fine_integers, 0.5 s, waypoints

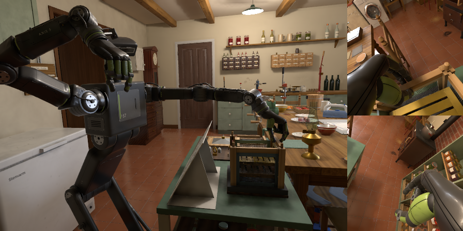R 376 -358 487, 0 0 -100, 100 0 0, 22, tips 15 21 124, 15 72 125, 6 43 74, -10 40 66, -21 39 60. L 745 221 213, 7 -24 -97, -96 -28 0, 12, tips 15 -32 125, 24 -59 125, 6 -59 126, -10 -40 65, -21 -39 59. Base. Camera 846 -871 514, -49 85 -17, 87 49 -4
37552,-35843,48673,-22194,-22195,4,2161,1463,2114,12415,1516,7202,12506,604,4347,7442,-1005,4007,6591,-2135,3926,5953,74456,22069,21257,23770,-17854,3002,1186,1511,-3213,12480,2365,-5901,12532,644,-5898,12595,-962,-4019,6474,-2093,-3907,5875,0,0,0

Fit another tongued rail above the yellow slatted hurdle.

37549,-35830,48679,-22199,-22201,19,2155,1475,2098,12417,1501,7220,12507,598,4348,7452,-1010,4008,6589,-2104,3928,5967,74269,22099,20261,23622,-17741,3246,813,1521,-3453,12432,2340,-5770,12507,638,-5768,12550,-968,-4017,6425,-2107,-3910,5844,-2,-2,2
